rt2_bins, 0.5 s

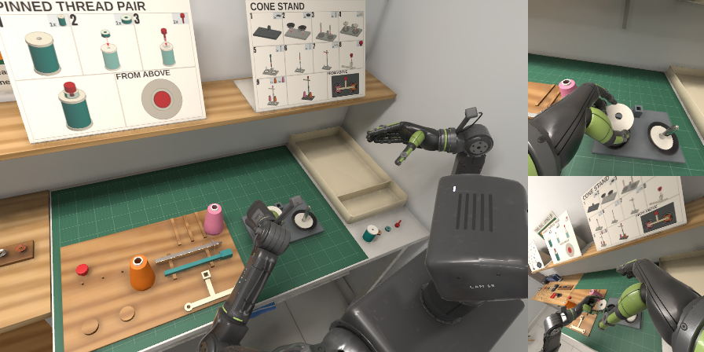R 358 -285 1183, 16 89 -42, 98 -18 0, 96, tips 15 -12 123, 21 106 124, 4 106 125, -13 107 122, -28 104 102. L 463 -32 926, 15 -66 -74, -98 -21 -1, 38, tips 15 -10 124, 15 -81 125, 7 -45 63, -10 -43 56, -22 -42 51. Base. Camera 43 415 1681, 53 -48 -70, -56 -81 14

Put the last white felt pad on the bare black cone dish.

0 128 128 128 128 128 128 0 128 128 128 128 128 128 128 128 128 128 128 128 128 128 128 128 129 114 128 128 128 195 128 128 128 128 128 128 128 128 128 128 128 128 128 128 128 128 128 128
